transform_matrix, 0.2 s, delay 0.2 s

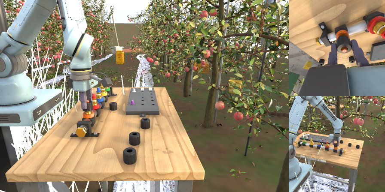R 446 -224 944, 0 0 -100, 16 99 0, 33. Camera 638 -800 1155, 1 95 -30, 100 -1 0
matrix: -0.987 0.163 -0.002 0.446 0.163 0.987 0.000 -0.224 0.002 0.000 -1.000 0.944; gripper: 0.033

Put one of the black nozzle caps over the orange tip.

matrix: -0.959 0.283 0.001 0.446 0.283 0.959 -0.001 -0.223 -0.001 0.000 -1.000 0.943; gripper: 0.023
